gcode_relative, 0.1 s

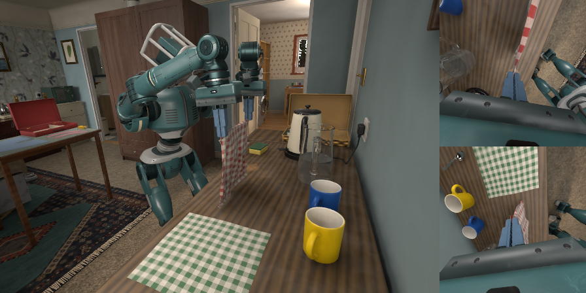R 630 -187 254, 11 0 -99, -90 -43 -10, 2. L 539 15 252, -1 0 -100, -91 -42 1, 2. Base. Camera 1073 -568 413, -73 61 -32, 65 76 -4

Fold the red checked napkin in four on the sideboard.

T1 G91 G1 X12.6 Y5.8 Z3.2 A0.6 B-4.0 C0.0 S2.4
T2 G91 G1 X12.9 Y6.8 Z3.1 A-0.6 B-1.3 C0.0 S0.0
